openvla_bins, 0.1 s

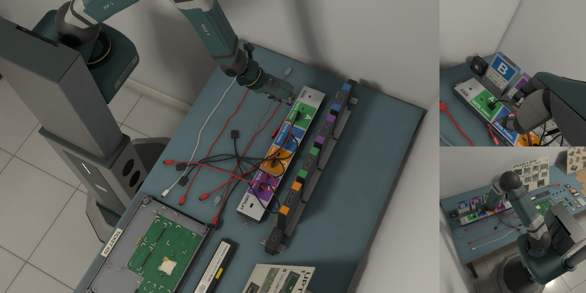R 180 -138 1482, 17 33 93, 93 26 -26, 13, tips 15 27 124, 15 67 125, 6 44 74. Base. Camera 1431, -7 -44 -89

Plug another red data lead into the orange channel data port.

128 128 132 119 124 118 33 128 128 128 128 128 128 128 128 128 128 128 128
